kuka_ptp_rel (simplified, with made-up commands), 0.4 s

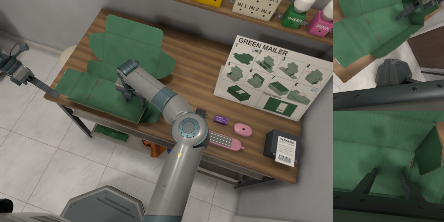R joints 96 2 -106 73 100 -76 63, 653 72 735, 1 0 -100, 9 -100 0, 70. L joints 66 78 -61 109 120 -76 11, 502 358 837, 5 -62 -78, -30 -76 58, 0. Torso joints 517. Base. Camera 280 -209 1659, 39 13 -91, 41 -91 5

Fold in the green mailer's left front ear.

R: PTP_REL {A1 -0.29, A2 -0.18, A3 0.06, A4 -0.71, A5 0.02, A6 -0.13, A7 -0.50}
L: PTP_REL {A1 -8.79, A2 -1.08, A3 -3.74, A4 -3.01, A5 6.24, A6 11.34, A7 1.62}
L: GRIP(0.5)
